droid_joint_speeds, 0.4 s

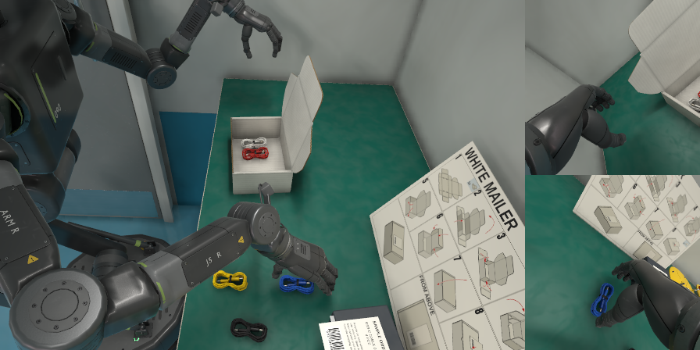R joints 71 58 -84 95 45 -56 61, 554 -329 845, 0 0 -100, 98 -18 0, 91, tips 15 -6 124, 21 100 125, 3 100 126, -13 101 122, -27 99 105. L joints 42 24 6 103 35 -98 -9, 550 320 1015, 17 -4 -99, -96 24 -17, 62, tips 15 -8 125, 21 -85 125, 4 -85 125, -13 -86 121, -28 -88 109. Torso joints 292. Base. Camera 396 -690 1533, 12 69 -71, 99 -13 4

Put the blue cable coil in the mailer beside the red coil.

[-0.10, -0.02, -0.01, 0.01, -0.15, -0.02, 0.20, 0.05, 0.000, 0.000, 0.000, 0.000, 0.000, 0.000, 0.000, 0.000, 0.000, 0.000, 0.000, 0.000, 0.000, 0.000, 0.000, 0.00, 0.00, 0.00, 0.00, 0.00, 0.00, 0.00, 0.36, 0.000, 0.000, 0.000, 0.000, 0.000, 0.000, 0.000, 0.000, 0.000, 0.000, 0.000, 0.000, 0.000, 0.000, 0.000, 0.000, 0.000, 0.000, 0.000]
